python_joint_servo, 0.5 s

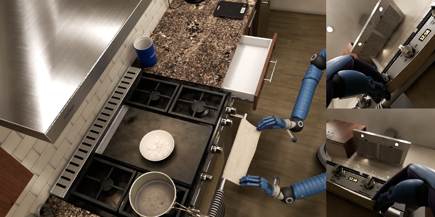R joints 20 29 -47 90 88 63 -58, 787 -217 740, 97 -17 -17, 14 -15 98, 0, tips 5 40 142, 16 41 141, 8 50 147, -11 43 138. L joints 47 0 -21 30 -15 48 30, 1040 19 743, 82 -54 -21, -15 15 -98, 0, tips 12 -41 143, 22 -49 142, 6 -52 142, -10 -44 137. Torso joints 367. Camera 1418 564 2310, -9 -61 -79, -92 36 -17
right.servo_j([0.354, 0.499, -0.823, 1.576, 1.529, 1.101, -1.017])
right.gripper.move(0.000)
right.move_thumb(0.005, 0.040, 0.142)
right.move_index(0.016, 0.041, 0.141)
right.move_middle(0.008, 0.050, 0.147)
right.move_ring(-0.011, 0.043, 0.138)
left.servo_j([0.827, -0.002, -0.358, 0.521, -0.270, 0.831, 0.523])
left.gripper.move(0.000)
left.move_thumb(0.012, -0.041, 0.143)
left.move_index(0.022, -0.049, 0.142)
left.move_middle(0.006, -0.052, 0.142)
left.move_ring(-0.010, -0.044, 0.137)
torso.move(0.367)

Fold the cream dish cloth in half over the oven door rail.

right.servo_j([0.371, 0.494, -0.864, 1.495, 1.446, 1.152, -0.954])
right.move_thumb(0.017, 0.068, 0.137)
right.move_index(0.018, 0.028, 0.134)
right.move_middle(0.005, 0.034, 0.137)
right.move_ring(-0.011, 0.042, 0.138)
left.servo_j([0.818, 0.013, -0.383, 0.528, -0.290, 0.781, 0.538])
left.move_thumb(0.017, -0.068, 0.137)
left.move_index(0.019, -0.035, 0.135)
left.move_middle(0.006, -0.043, 0.138)
left.move_ring(-0.010, -0.044, 0.138)
